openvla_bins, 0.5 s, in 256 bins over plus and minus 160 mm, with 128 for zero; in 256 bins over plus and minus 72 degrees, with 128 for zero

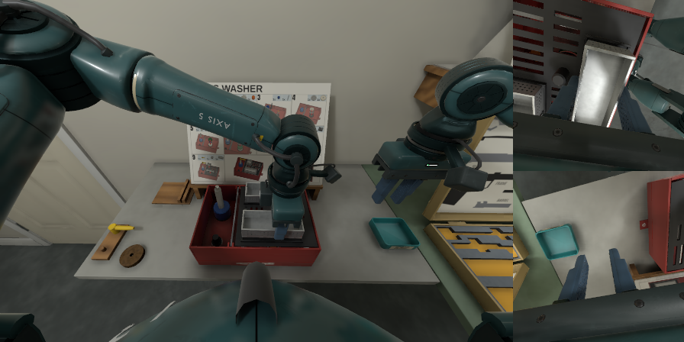R 270 53 355, 1 74 68, -100 0 2, 29. L 49 113 383, -3 74 67, -2 67 -74, 49. Base. Head 0 42. Camera 478, 0 -74 -67

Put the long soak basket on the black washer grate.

128 128 128 128 128 128 67 128 131 131 129 126 129 91 128 128 128 128 128
